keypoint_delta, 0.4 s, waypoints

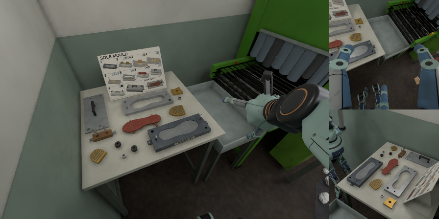R 273 342 333, 15 70 70, 88 23 -42, 142, tips 0 -82 147, 71 41 147, -71 41 147. Base. Head -19 45. Camera 1532, 0 71 71, 100 0 0

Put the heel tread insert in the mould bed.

R497501504500500500500499499 B579531517
